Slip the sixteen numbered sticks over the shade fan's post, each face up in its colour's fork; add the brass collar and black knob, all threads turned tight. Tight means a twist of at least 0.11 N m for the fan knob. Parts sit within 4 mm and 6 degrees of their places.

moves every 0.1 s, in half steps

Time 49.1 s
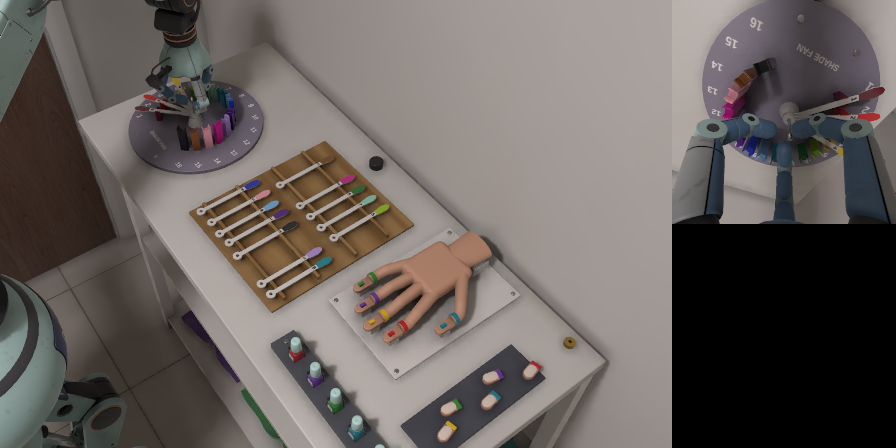C550 R436738521502600498450503587020t500482633i516509633m485509632e409620459

R574462417500530500500
R590492401500546500500
R594506396502556499500
R594508396502562499500
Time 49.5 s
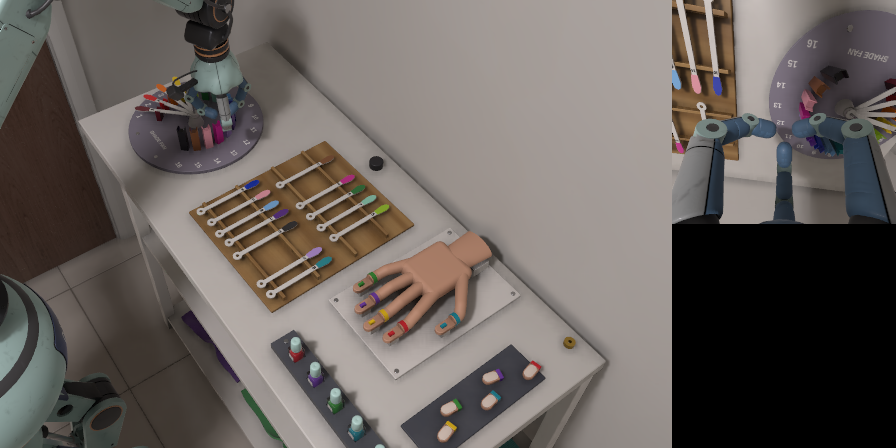C550 R454733501501600499478502598020t500482633i516509633m485509632e417613447

R594508394500566500500
R593510396500568500500
R593508398502568499500
R596508393502568499500
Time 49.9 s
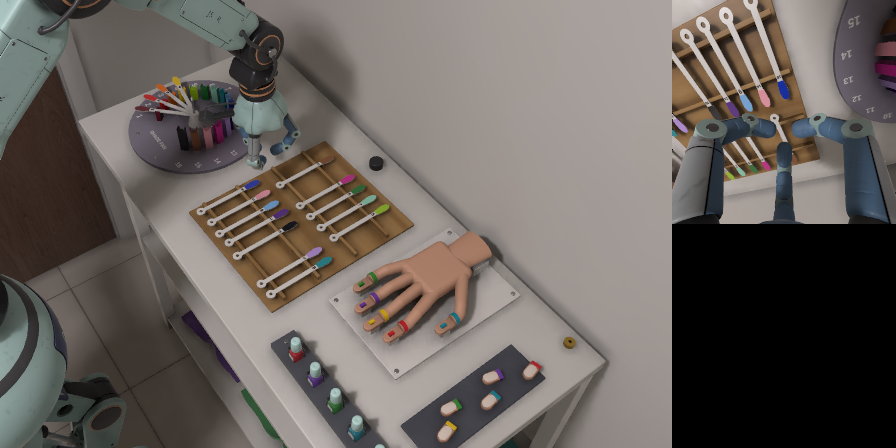C550 R474735479500600500529500596020t500482633i516509633m485509632e427612437

R594508394500562500500
R594510396500554500500
R591516399500542500500
R583526406500528500500
